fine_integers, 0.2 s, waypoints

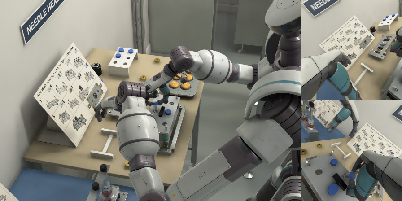R 564 -158 117, 2 0 -100, 90 44 1, 11, tips 25 35 133, 26 78 136, 8 55 84. L 656 52 164, 0 1 -100, -96 27 0, 119, tips 22 14 152, 30 -130 153, 6 -130 155. Base. Camera 41 1201 1349, 28 -72 -64, -94 -35 -3
56381,-15828,11728,16605,26491,67,1143,2462,3464,13313,2649,7829,13581,848,5465,8362,65603,5238,16370,-18892,25032,34,11900,2200,1410,15179,2969,-13015,15299,583,-13048,15496,0,0,0

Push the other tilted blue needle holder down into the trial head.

56105,-15364,12028,16601,26502,67,845,2451,3601,13216,2622,7524,13431,849,5471,8356,65599,5238,16374,-18892,25033,30,11900,2201,1415,15194,3014,-12997,15399,590,-13115,15487,0,-12,0
